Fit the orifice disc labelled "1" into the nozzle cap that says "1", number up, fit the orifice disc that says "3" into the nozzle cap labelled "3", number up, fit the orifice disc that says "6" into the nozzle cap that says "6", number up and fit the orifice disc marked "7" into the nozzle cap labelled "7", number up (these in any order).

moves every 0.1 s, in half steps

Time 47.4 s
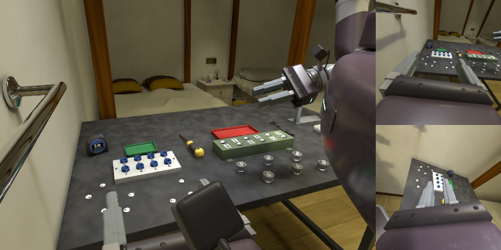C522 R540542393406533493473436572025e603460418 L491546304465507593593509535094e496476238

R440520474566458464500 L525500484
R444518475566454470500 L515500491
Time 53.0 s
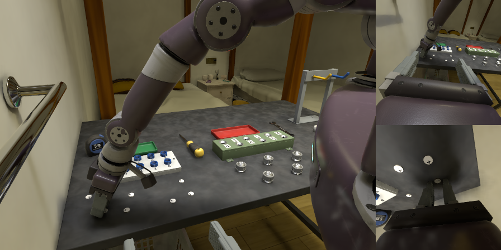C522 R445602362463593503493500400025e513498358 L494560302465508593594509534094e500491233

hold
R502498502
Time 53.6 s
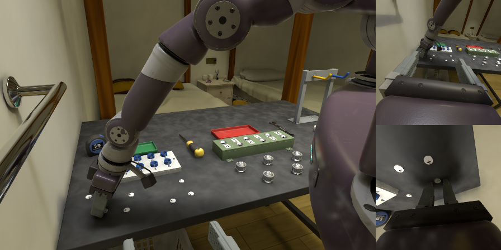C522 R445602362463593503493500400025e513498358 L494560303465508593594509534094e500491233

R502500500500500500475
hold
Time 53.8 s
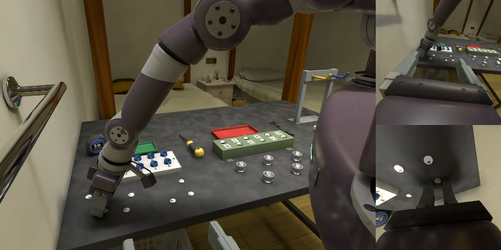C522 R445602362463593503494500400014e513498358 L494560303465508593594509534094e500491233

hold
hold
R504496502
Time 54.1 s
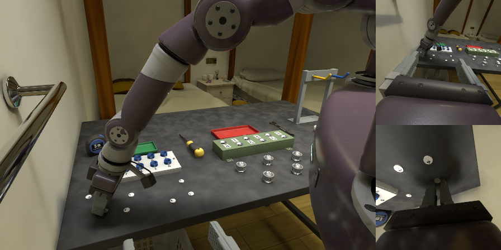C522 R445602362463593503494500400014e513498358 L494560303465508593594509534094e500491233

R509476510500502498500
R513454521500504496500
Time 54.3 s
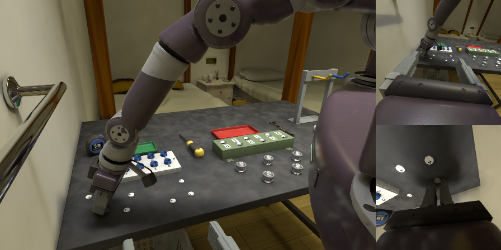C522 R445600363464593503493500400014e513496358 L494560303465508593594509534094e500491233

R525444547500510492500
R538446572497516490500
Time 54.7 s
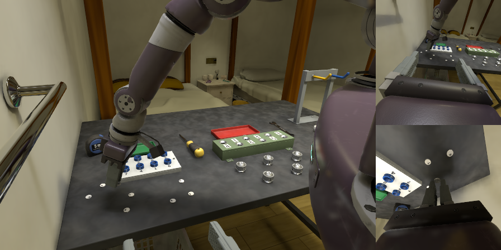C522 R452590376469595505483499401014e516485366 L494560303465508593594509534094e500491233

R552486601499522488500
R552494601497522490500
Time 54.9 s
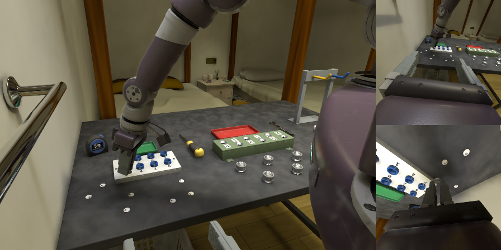C522 R457589387474596507475500403014e518482371 L494560303465508593594509534094e500491233

R552506599497524490500
R552516593497524490500
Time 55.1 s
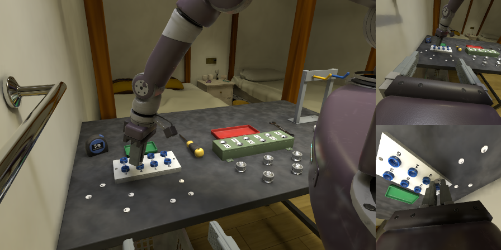C522 R462589398478597507467499406014e520483378 L494560303465508593594509534094e500491233

R541524576498518492500
R529526552500512494500
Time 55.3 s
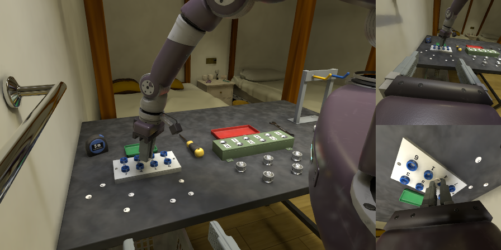C522 R467592406482598507460499408014e521485383 L494560303465508593594509534094e500491233

R516516527
hold
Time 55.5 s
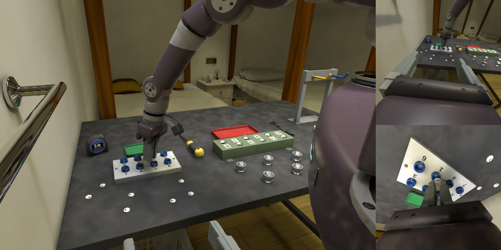C522 R468594409483598508458500409014e521487384 L494560303465508593594509534094e500491233

hold
hold
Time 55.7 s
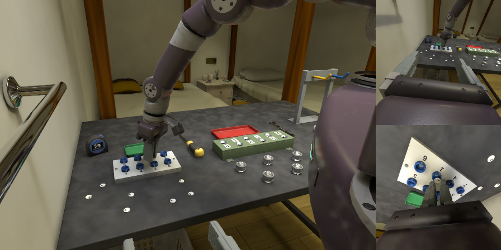C522 R469594409483598508458500409014e521487384 L494560303465508593594509534094e500491233

hold
hold
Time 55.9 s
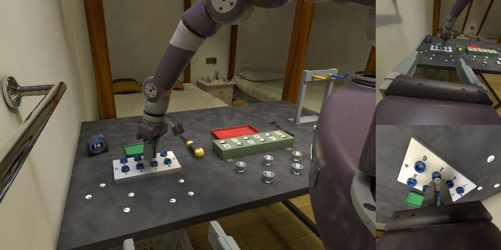C522 R469594409483598508458500409014e521487384 L494560303465508593594509534094e500491233

R504506502
R504510502
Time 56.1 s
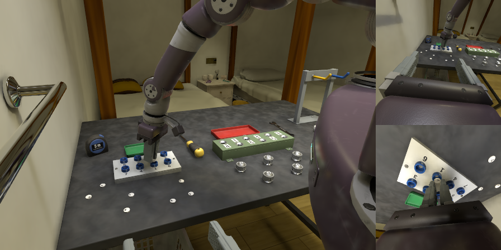C522 R469595410483598508458500409014e521488385 L494560303465508593594509534094e500491233

R502508502
R502504502
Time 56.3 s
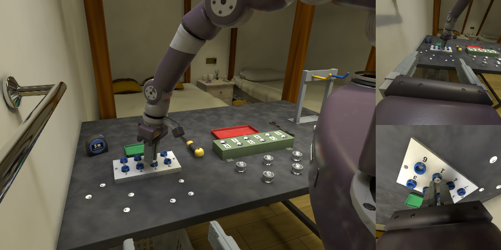C522 R469596410483598508458500409014e521489385 L494560303465508593594509534094e500491233

hold
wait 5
R502498498
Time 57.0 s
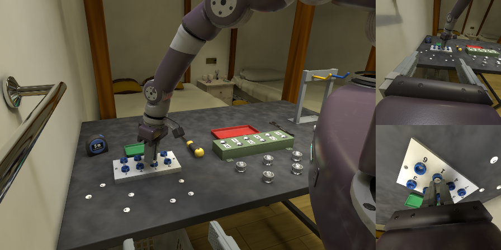C522 R469596410483598508458500409014e521489385 L494560303465508593594509534094e500491233

hold
R502498500
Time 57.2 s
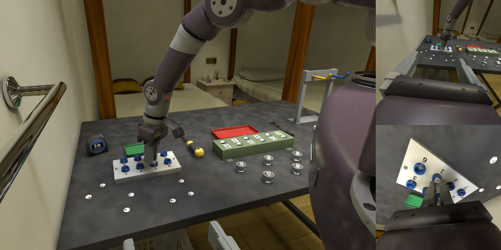C522 R469596410483598508458500409014e521489385 L494560303465508593594509534094e500491233

hold
R502498502500502500511
hold
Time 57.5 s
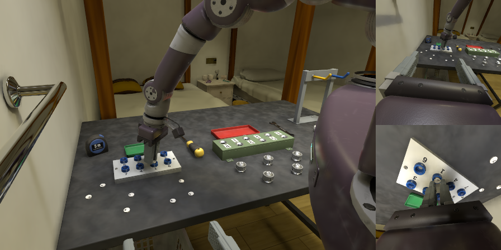C522 R469596410483598508457500410019e521489385 L494560303465508593594509534094e500491233

R502498500
hold
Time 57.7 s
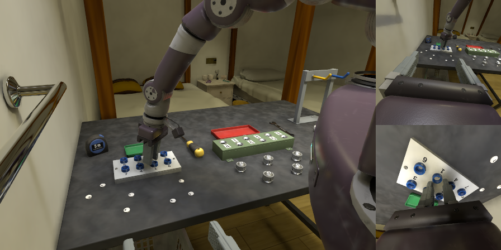C522 R469596410483598508457500410025e521489385 L494560303465508593594509534094e500491233

hold
hold
R489484489500496504500
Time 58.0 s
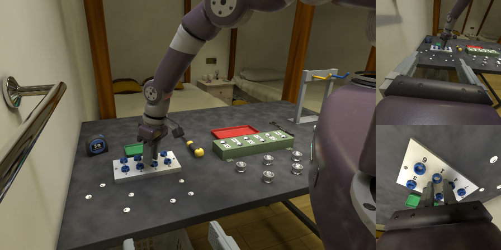C522 R469596410483598508457500410025e521489385 L494560303465508593594509534094e500491233

R474468475502492508500
R451466457505488512500
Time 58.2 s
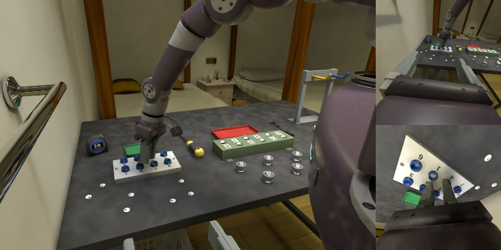C522 R466593407480598509459500409025e521486383 L494560303465508593594509534094e500491233

R434476440505484514500
R424488432505482514500
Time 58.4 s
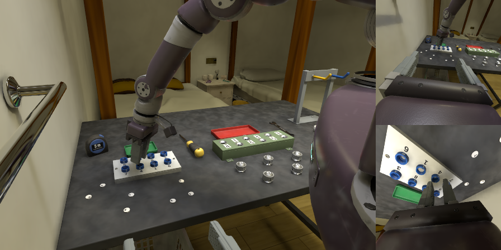C522 R459591401475596509465500406025e519486379 L494560303465508593594509534094e500491233

R422496431505480516500
R424504432505482516500
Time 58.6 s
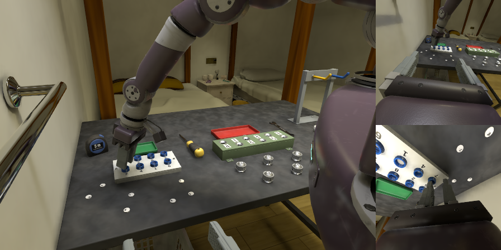C522 R450590393470595509471500404025e516488374 L494560303465508593594509534094e500491233

R424512430503482518500
R426522432503484518500
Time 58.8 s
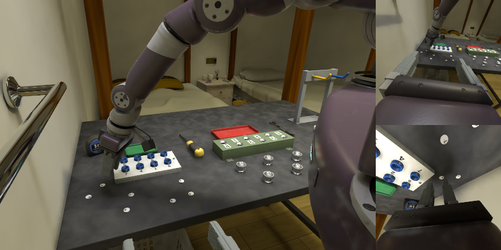C522 R442592386464593509478500403025e514493369 L494560303465508593594509534094e500491233

R432532438503486516500
R449538453503490514500
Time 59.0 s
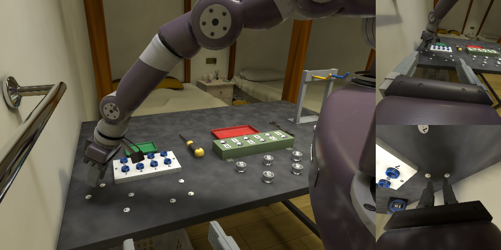C522 R434595379459591508483501402025e512500365 L494560303465508593594509534094e500491233

R468534472501494512500
R485520487500496508500
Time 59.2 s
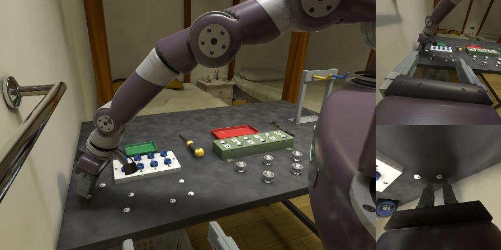C522 R430599375455589507485501401025e512507363 L494560302465508593594509534094e500491233

hold
hold
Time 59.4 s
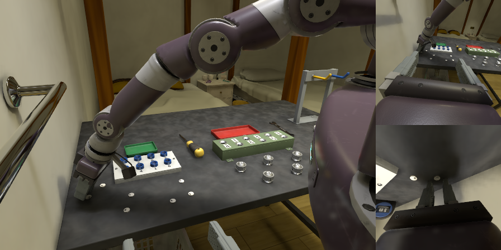C522 R430600375454589507486501401025e512508363 L494560303465508593594509534094e500491233

hold
R502500502
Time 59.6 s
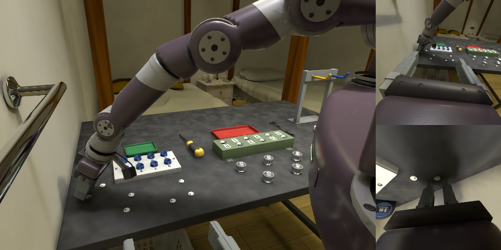C522 R430600375454588507486501401025e512508363 L494560303465508593594509534094e500491233

R504504502
R504506502
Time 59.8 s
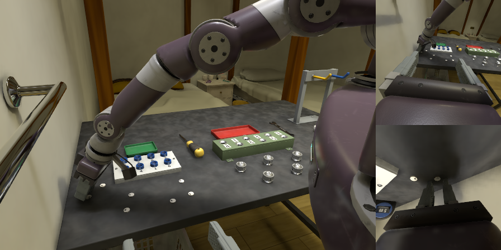C522 R430601375454588507486501401025e512509363 L494560303465508593594509534094e500491233

R504506502
R502506500
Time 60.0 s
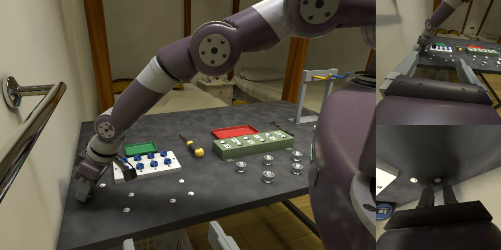C522 R430601375454588507486501401025e512509363 L494560303465508593594509534094e500491233

R502506500
R502498500
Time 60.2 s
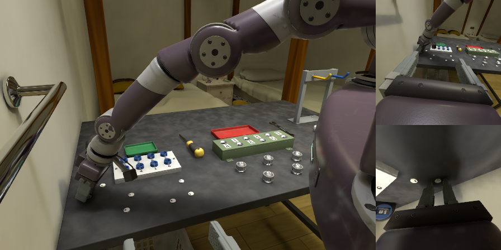C522 R430602375454588507486501401024e512510363 L494560303465508593594509534094e500491233

hold
hold
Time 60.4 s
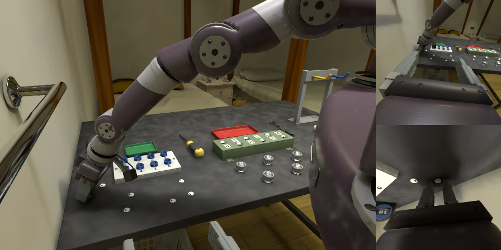C522 R430602375454589507486501401025e512510363 L494560303465508593594509534094e500491233

hold
hold
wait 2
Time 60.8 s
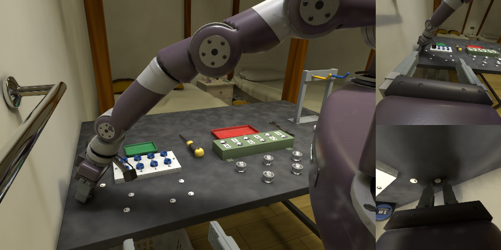C522 R430602375454588507486501401025e512510363 L494560303465508593594509534094e500491233

R502500500500500500475
hold
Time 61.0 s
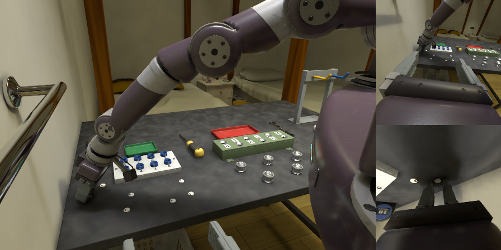C522 R430602375454588507486501401014e512510363 L494560303465508593594509534094e500491233

hold
hold
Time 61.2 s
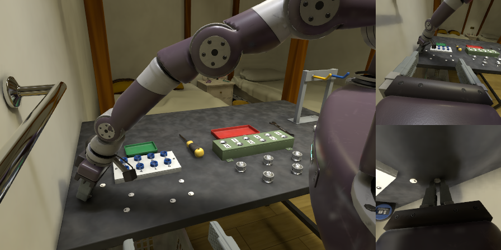C522 R430602375454588507486501401014e512510363 L494560303465508593594509534094e500491233

R504496502
R510478507
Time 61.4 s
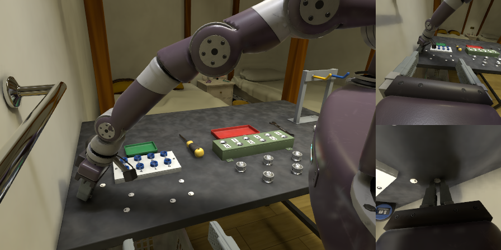C522 R430601375454588507486501401014e512510363 L494560303465508593594509534094e500491233

R521456515498504498500
R542446532498508492500
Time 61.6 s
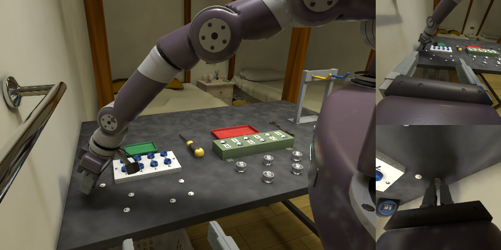C522 R433596377455589507484500401014e512503364 L494560303465508593594509534094e500491233

R565448548497510490500
R580460557497514490500
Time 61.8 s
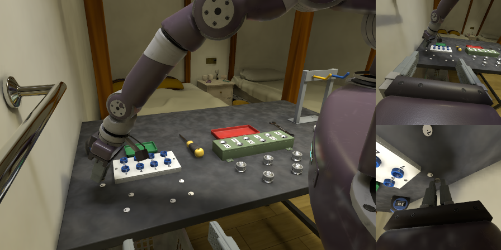C522 R440591383458590508480500402014e514494367 L494560303465508593594509534094e500491233

R584470563497516490500
R586482565497516490500
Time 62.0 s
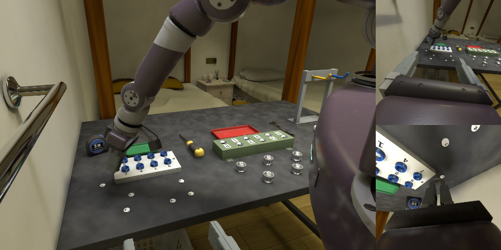C522 R449588390461592510474500403014e517487371 L494560303465508593594509534094e500491233

R588490567497518490500
R588496565497520490500
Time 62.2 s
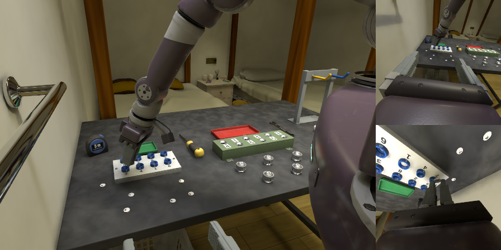C522 R458588397464593511468499405014e520482375 L494560303465508593594509534094e500491233

R588502567497520490500
R588510567497520490500
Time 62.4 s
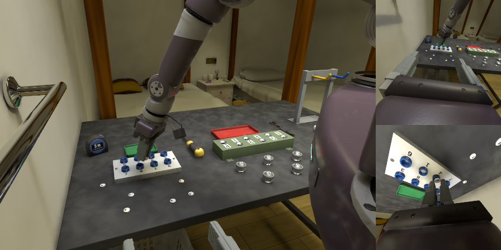C522 R467589404468594513461500408014e523479379 L494560303465508593594509534094e500491233

R584518563497520490500
R567524550498516492500
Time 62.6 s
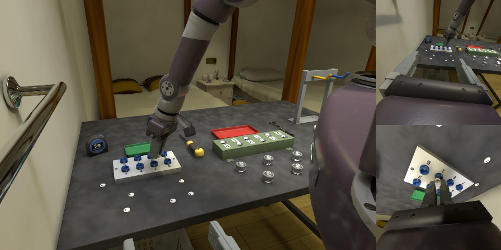C522 R475591410472595514455500411014e525479383 L494560303465508593594509534094e500491233

R548524533498512494500
R525514519
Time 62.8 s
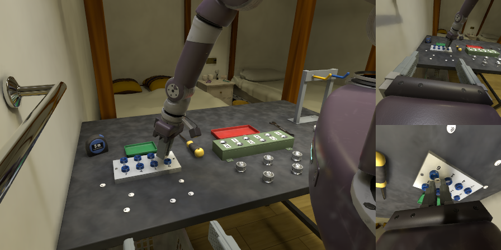C522 R479594413474596514452500412014e527480386 L494560303465508593594509534094e500491233

R510504507
hold
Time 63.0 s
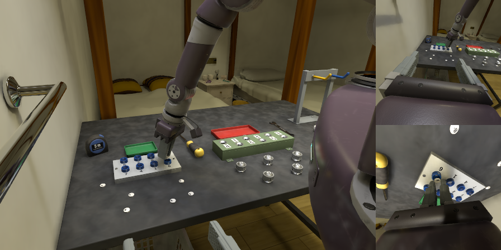C522 R479594413475596514452500412014e527481387 L494560303465508593594509534094e500491233

hold
R504504502
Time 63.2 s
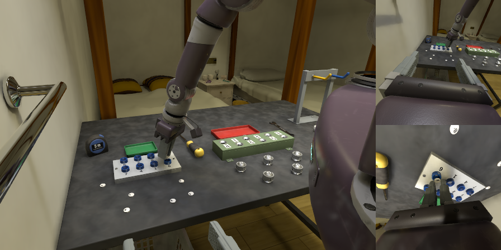C522 R479594413475596514452500412014e527481387 L494560303465508593594509534094e500491233

R504510502
R502510502
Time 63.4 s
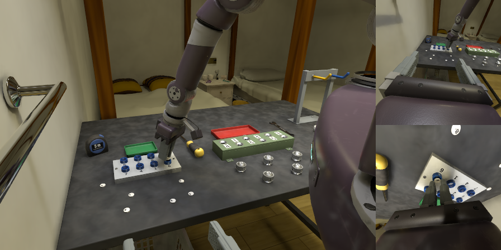C522 R479595414475596514452500412014e527482387 L494560303465508593594509534094e500491233

hold
R502500500
hold
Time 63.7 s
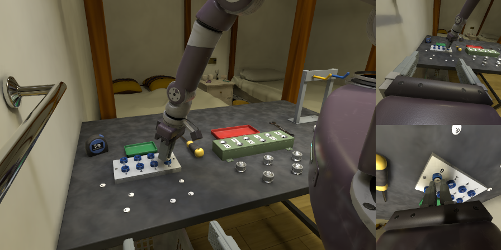C522 R479596414475596514452500412014e527482387 L494560303465508593594509534094e500491233

hold
R502500502500500500511
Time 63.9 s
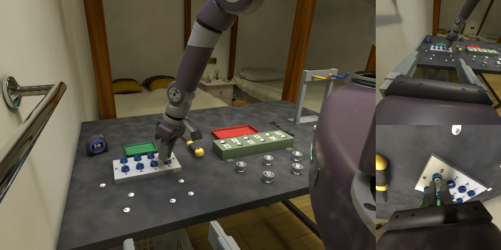C522 R479596414475596514452500412015e527482387 L494560303465508593594509534094e500491233

hold
R502498500
